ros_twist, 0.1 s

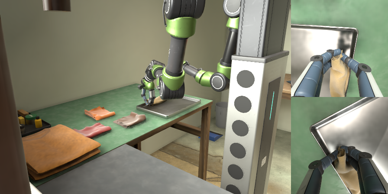R 547 -288 39, 0 0 -100, -96 29 0, 0, tips 0 -7 146, 12 11 147, -12 11 148. L 542 -82 38, 0 0 -100, 100 0 0, 0, tips 0 8 146, 12 -4 146, -12 -7 148. Base. Camera -462 975 534, 66 -68 -30, -72 -69 -1

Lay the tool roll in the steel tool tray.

right_twist: {linear: {x: -0.006, y: -0.001, z: -0.022}, angular: {x: 0.00, y: 0.00, z: 0.00}}
right_gripper: {position: 0.000}
right_thumb: {thumb_x: 0.000, thumb_y: 0.000, thumb_z: 0.000}
right_index: {index_x: 0.000, index_y: 0.000, index_z: 0.000}
right_middle: {middle_x: 0.000, middle_y: 0.000, middle_z: 0.000}
left_twist: {linear: {x: -0.006, y: 0.007, z: -0.020}, angular: {x: 0.00, y: 0.00, z: 0.00}}
left_gripper: {position: 0.000}
left_thumb: {thumb_x: 0.000, thumb_y: 0.000, thumb_z: 0.000}
left_index: {index_x: 0.000, index_y: 0.000, index_z: 0.000}
left_middle: {middle_x: 0.000, middle_y: 0.000, middle_z: 0.000}
cmd_vel: {linear: {x: 0.000, y: 0.000}, angular: {z: 0.00}}
